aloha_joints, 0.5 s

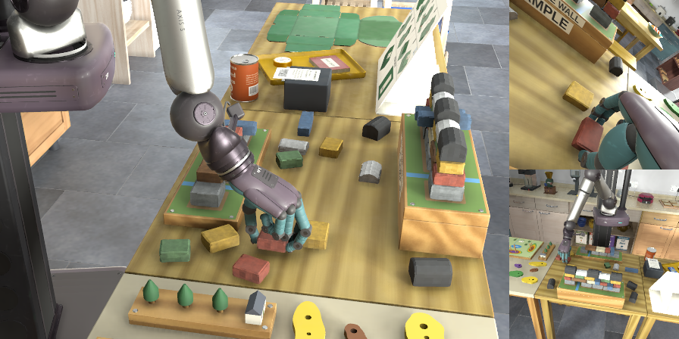R joints 40 51 -13 107 -66 -28 45, 432 -338 24, 0 0 -100, 95 -32 0, 41, tips 15 17 124, 23 72 125, 6 72 125, -10 40 64, -21 39 58. Torso joints 630. Base. Camera 332 -1174 627, 7 87 -49, 100 -8 0
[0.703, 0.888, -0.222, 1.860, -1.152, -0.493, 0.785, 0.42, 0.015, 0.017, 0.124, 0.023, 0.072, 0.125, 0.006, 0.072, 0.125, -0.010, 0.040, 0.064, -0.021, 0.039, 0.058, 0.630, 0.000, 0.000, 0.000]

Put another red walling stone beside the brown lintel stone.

[0.661, 0.609, -0.290, 2.202, -1.156, -0.551, 0.673, 0.26, 0.018, 0.049, 0.115, 0.022, 0.055, 0.121, 0.005, 0.055, 0.120, -0.010, 0.040, 0.058, -0.021, 0.040, 0.054, 0.630, 0.000, 0.000, 0.000]
